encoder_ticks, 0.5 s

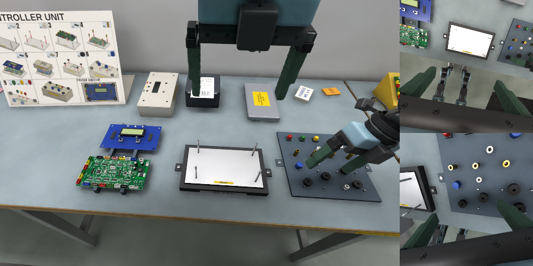R joints 82 61 -53 108 93 -90 32, 463 -292 879, -7 33 -94, 15 -93 -33, 110. L joints 144 7 -87 87 -64 97 -97, 431 -34 1117, 0 0 -100, 0 -100 0, 110. Torso joints 392. Base. Head 4 50. Camera 197 5 1291, 64 5 -77, 7 -100 0
2987,2744,1444,3271,3106,1023,2414,110,3691,2129,1062,3041,1320,3155,941,110,392,0,0,2048,2094,2616

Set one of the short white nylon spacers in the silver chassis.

3162,2717,1241,3245,3089,1046,2408,110,3693,2129,1063,3040,1321,3157,941,110,391,0,0,2048,2094,2616
